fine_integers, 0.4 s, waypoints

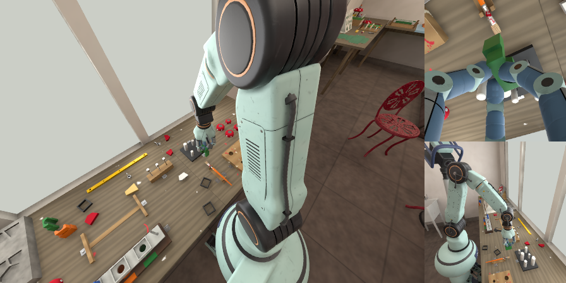R 339 -122 175, 0 -1 -100, 86 51 0, 6, tips 0 -11 147, 8 5 147, -11 6 147. Base. Camera 24 155 725, 44 -45 -78, -72 -70 0
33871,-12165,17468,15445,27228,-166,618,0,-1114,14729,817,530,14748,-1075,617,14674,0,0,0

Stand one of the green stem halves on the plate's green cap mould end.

31919,-403,18518,9413,29915,-55,0,0,-803,14617,-593,-361,13833,-425,760,14478,0,-2,0
